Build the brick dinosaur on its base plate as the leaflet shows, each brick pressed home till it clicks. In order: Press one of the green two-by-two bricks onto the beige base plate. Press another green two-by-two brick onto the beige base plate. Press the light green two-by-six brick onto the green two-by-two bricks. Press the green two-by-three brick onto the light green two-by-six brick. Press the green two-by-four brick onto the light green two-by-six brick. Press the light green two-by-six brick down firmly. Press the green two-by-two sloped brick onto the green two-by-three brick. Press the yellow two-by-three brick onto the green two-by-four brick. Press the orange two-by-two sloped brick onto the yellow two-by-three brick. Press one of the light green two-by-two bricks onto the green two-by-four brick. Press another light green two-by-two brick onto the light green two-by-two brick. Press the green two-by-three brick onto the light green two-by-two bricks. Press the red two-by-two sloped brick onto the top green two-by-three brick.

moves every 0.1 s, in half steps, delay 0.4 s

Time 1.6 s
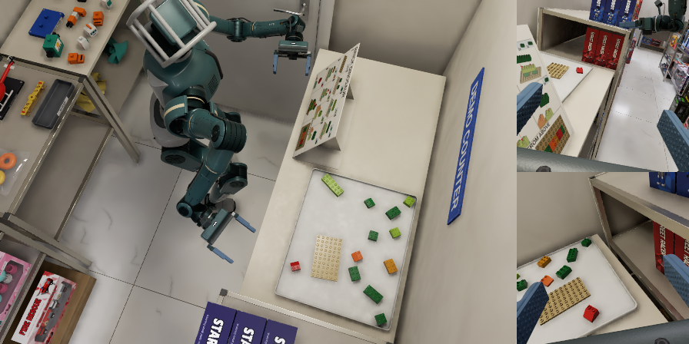C566 R476867347578529445442504419110e470794407 L518874513487508401401501513110e464904593

hold
R500498500499498501500
R500488497498494507500
R500470494495488518500e528500526
R499452496492480532500e546504542
R500438500491474545500e558510558
R501428507492474558500e567518569
R503422514495478566500e571528576
R504418524494484572500e569536580
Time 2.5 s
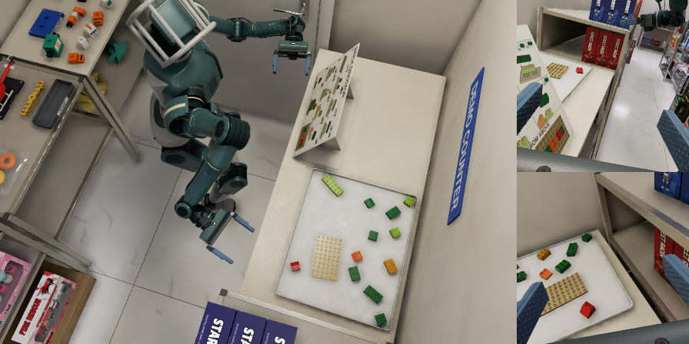C566 R476863346579535449447497415110e473794410 L518873513487508401401501513110e464904593

R504420533493490571500e562544576
R505428534492498563500e551544570
R505440531491502551500
R505456526491502537500
R503476514495502518500
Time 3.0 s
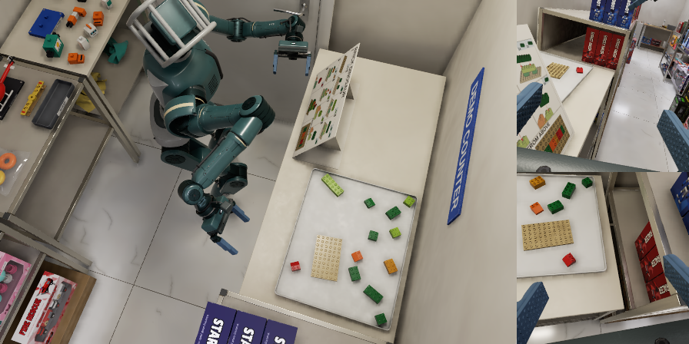C566 R476843350556573460476468408110e490800428 L518874513488508401401501513110e464904593

hold
R499500499501500501500
hold
hold
hold
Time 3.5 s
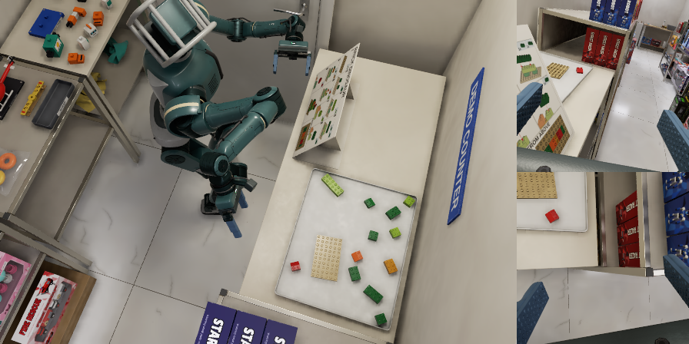C566 R477831356527585454489455411110e499809442 L518874513488508401401501513110e464904593

R499502499499500501500
R494502497497502503500
R492502494496502507500
R489504491493502513500
R485506490490502515500
R480504488488504520500
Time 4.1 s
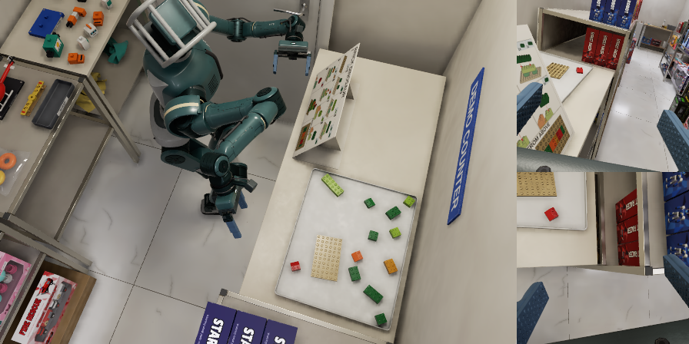C566 R476831356526585454489455411110e499809442 L518874513488508401401501513110e464904593

R476502484487504524500
R472502483484504527500
R468498484482506531500
R465494484481506535500
R463488485479504539500
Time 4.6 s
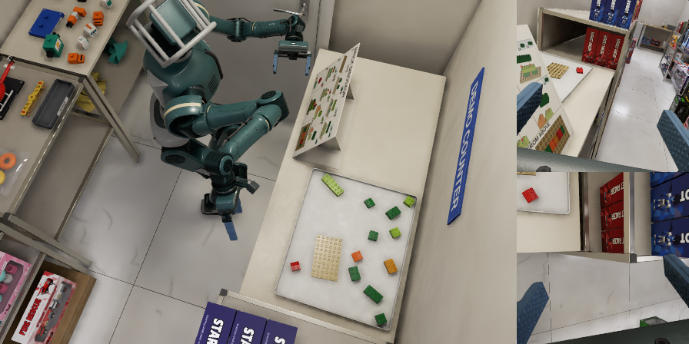C566 R472832353513583446494447416110e502814442 L518874513488508401401501513110e464904593

R462482487478504543500
R461474488476506548500
R463468491475506552500
R465458495475506555500
R470450501473506559500
